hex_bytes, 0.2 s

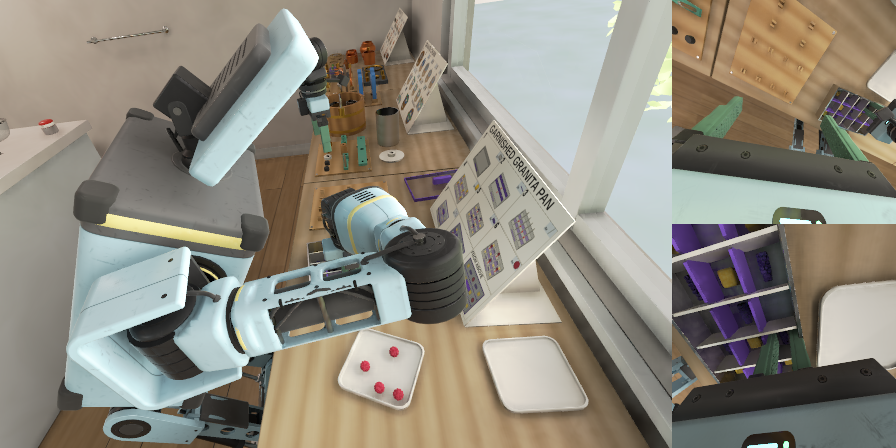R -40 633 607, 0 100 1, 99 0 11, 17. L -90 402 913, 1 100 0, 25 0 -97, 110. Base. Camera 659, -8 60 79, 99 13 0

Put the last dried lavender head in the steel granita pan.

800800800800800800DEA800800800800800800000800800800
